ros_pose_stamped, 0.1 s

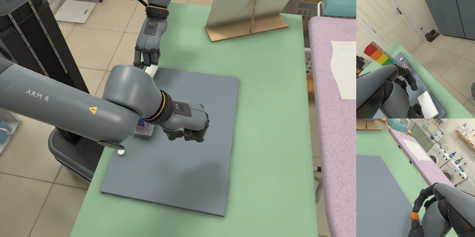R 642 -127 127, 4 -5 -100, 74 68 -1, 5, tips 17 30 107, 25 59 109, 6 44 68, -13 42 59. L 391 70 67, 1 0 -100, -21 98 0, 15, tips 17 -24 108, 26 -68 109, 6 -44 75, -13 -40 66. Base. Camera 800 -403 674, -30 46 -83, 86 52 -2
right_pose: {position: {x: 0.6422, y: -0.1267, z: 0.1266}, orientation: {x: 0.402, y: 0.915, z: -0.015, w: 0.026}}
right_gripper: {position: 0.0048}
right_thumb: {thumb_x: 0.0169, thumb_y: 0.0300, thumb_z: 0.1069}
right_index: {index_x: 0.0250, index_y: 0.0588, index_z: 0.1088}
right_middle: {middle_x: 0.0056, middle_y: 0.0439, middle_z: 0.0675}
right_ring: {ring_x: -0.0134, ring_y: 0.0420, ring_z: 0.0591}
left_pose: {position: {x: 0.3911, y: 0.0705, z: 0.0669}, orientation: {x: -0.106, y: 0.994, z: 0.001, w: 0.004}}
left_gripper: {position: 0.0153}
left_thumb: {thumb_x: 0.0175, thumb_y: -0.0241, thumb_z: 0.1078}
left_index: {index_x: 0.0259, index_y: -0.0681, index_z: 0.1094}
left_middle: {middle_x: 0.0056, middle_y: -0.0436, middle_z: 0.0746}
left_ring: {ring_x: -0.0131, ring_y: -0.0401, ring_z: 0.0664}
base: {forward: 0.0000, left: 0.0000, turn_left: 0.000}

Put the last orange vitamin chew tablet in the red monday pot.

right_pose: {position: {x: 0.6061, y: -0.1171, z: 0.1636}, orientation: {x: 0.353, y: 0.935, z: -0.018, w: 0.016}}
right_gripper: {position: 0.0000}
right_thumb: {thumb_x: 0.0182, thumb_y: 0.0323, thumb_z: 0.1062}
right_index: {index_x: 0.0251, index_y: 0.0565, index_z: 0.1076}
right_middle: {middle_x: 0.0056, middle_y: 0.0438, middle_z: 0.0677}
right_ring: {ring_x: -0.0132, ring_y: 0.0416, ring_z: 0.0599}
left_pose: {position: {x: 0.3911, y: 0.0705, z: 0.0670}, orientation: {x: -0.106, y: 0.994, z: 0.001, w: 0.004}}
left_thumb: {thumb_x: 0.0171, thumb_y: -0.0238, thumb_z: 0.1084}
left_index: {index_x: 0.0252, index_y: -0.0682, index_z: 0.1094}
left_middle: {middle_x: 0.0056, middle_y: -0.0436, middle_z: 0.0743}
left_ring: {ring_x: -0.0132, ring_y: -0.0402, ring_z: 0.0663}
base: {forward: 0.0001, left: 0.0000, turn_left: 0.000}
